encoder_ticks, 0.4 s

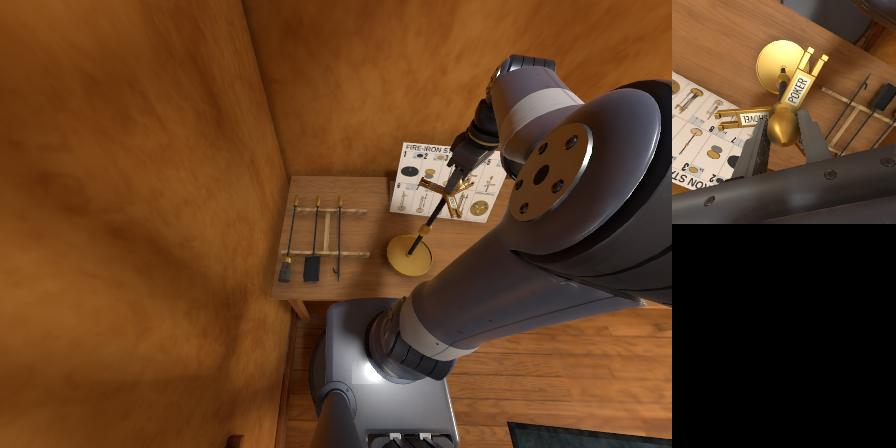R joints 23 9 91 0 81 117, 383 -134 434, -1 0 -100, -65 76 1, 31. Torso joints 583. Base. Head 0 57. Camera 10 153 835, 54 0 -84, 0 -100 0
2304,2148,3081,2046,2971,3375,31,583,0,0,2048,2047,2700

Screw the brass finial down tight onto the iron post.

2307,2148,3081,2051,2973,3378,50,583,0,0,2048,2046,2700
